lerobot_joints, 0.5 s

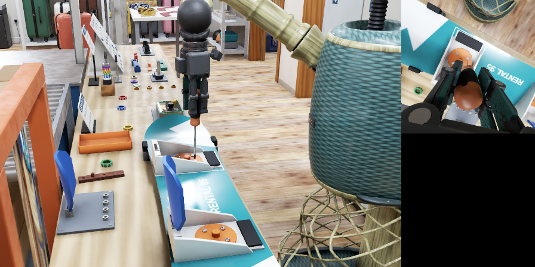R joints 124 17 79 109 121 80 66, 557 130 224, 0 0 -100, -34 94 0, 30. Torso joints 454. Base. Camera 570 1203 600, -2 -92 -39, -100 2 0
{"j1.pos": 124.3, "j2.pos": 17.3, "j3.pos": 78.6, "j4.pos": 109.4, "j5.pos": 121.4, "j6.pos": 79.8, "j7.pos": 66.2, "grip.pos": 27, "t1.pos": 454.3, "forward.pos": 0.0, "left.pos": 0.0, "turn_left.pos": 0.0}

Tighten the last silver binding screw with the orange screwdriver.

{"j1.pos": 116.4, "j2.pos": 18.1, "j3.pos": 87.0, "j4.pos": 109.3, "j5.pos": 115.7, "j6.pos": 87.3, "j7.pos": 10.7, "grip.pos": 19, "t1.pos": 454.2, "forward.pos": 0.1, "left.pos": 0.0, "turn_left.pos": 0.0}
